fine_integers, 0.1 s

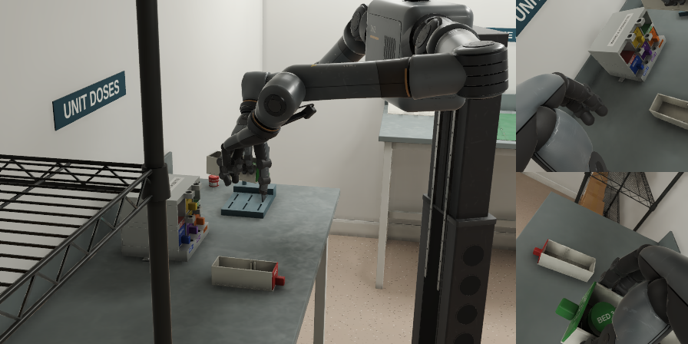R 435 -85 225, -11 8 -99, 62 79 0, 52, tips 16 11 123, 27 79 124, 6 80 124, -14 42 56. L 522 290 311, 1 1 -100, -58 81 1, 72, tips 17 -2 124, 28 -91 125, 6 -91 124, -13 -40 66. Base. Camera 764 1594 771, -19 -93 -31, -98 20 0
43461,-8487,22502,-9851,-28409,-658,5225,1633,1085,12349,2651,7938,12442,560,7982,12449,-1352,4236,5633,52200,29018,31066,-9538,29826,160,7220,1667,-228,12378,2758,-9085,12502,560,-9111,12409,-1310,-4009,6639,0,0,0

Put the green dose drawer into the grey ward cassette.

43514,-8084,19891,-8709,-28741,-704,3745,1879,3586,11945,2554,6668,12236,560,6703,12131,-1339,4240,5625,52237,29002,31048,-9540,29833,157,7227,1665,-238,12380,2776,-9117,12499,560,-9115,12404,-1325,-4015,6610,1,-1,-3
